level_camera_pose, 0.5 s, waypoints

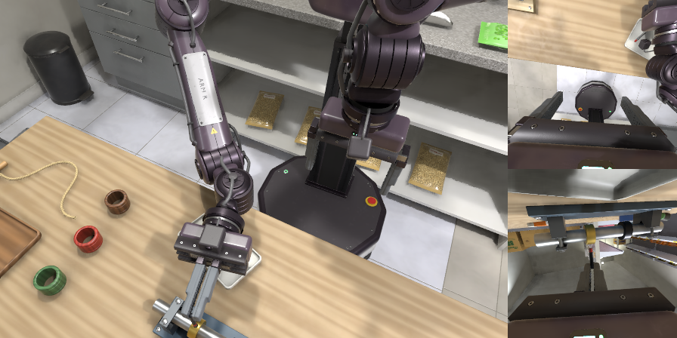R -85 510 167, -24 1 -97, 97 0 -24, 5. L 147 437 354, 0 100 0, -91 0 42, 110. Camera 610, 0 77 64, 100 0 0
R479627292476501403597500476005 L537609339500600500409500542110

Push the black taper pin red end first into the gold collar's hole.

R479629292476501403597500476000
